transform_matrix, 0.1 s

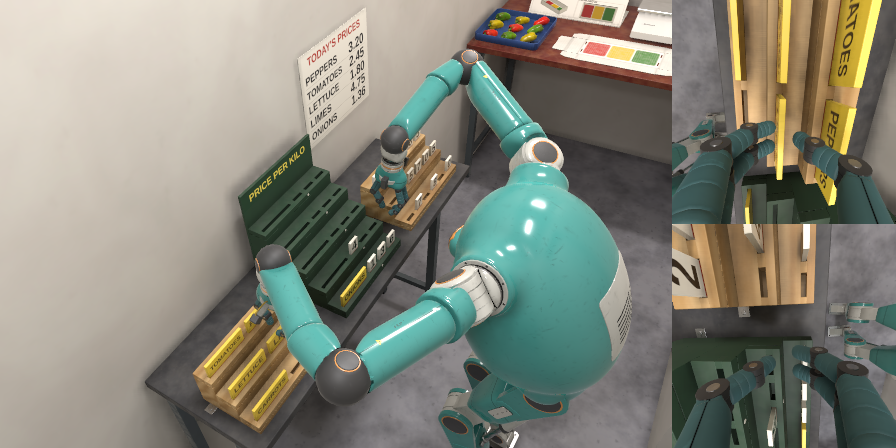R 419 -99 132, 9 0 -100, -100 -1 -9, 17, tips 0 -18 145, 12 17 146, -12 17 147. L 452 391 138, 15 0 -99, 99 -1 15, 18, tips 0 18 146, 12 -17 147, -12 -17 147. Base. Camera -150 945 1191, 43 -59 -68, -85 -53 -7
right matrix: 0.005 -0.996 0.092 0.419 -1.000 -0.005 -0.003 -0.099 0.003 -0.092 -0.996 0.132; gripper: 0.017; thumb: 0.000 -0.018 0.145; index: 0.012 0.017 0.146; middle: -0.012 0.017 0.147
left matrix: 0.012 0.988 0.153 0.452 1.000 -0.012 -0.003 0.391 -0.001 0.153 -0.988 0.138; gripper: 0.018; thumb: 0.000 0.018 0.146; index: 0.012 -0.017 0.147; middle: -0.012 -0.017 0.147
base: 0.000 0.000 0.000

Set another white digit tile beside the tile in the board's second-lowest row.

right matrix: 0.004 -0.994 0.106 0.410 -1.000 -0.005 -0.008 -0.145 0.009 -0.106 -0.994 0.124; thumb: 0.000 -0.017 0.145; index: 0.012 0.016 0.147; middle: -0.012 0.017 0.146
left matrix: 0.012 0.988 0.152 0.452 1.000 -0.012 -0.001 0.391 0.001 0.152 -0.988 0.138
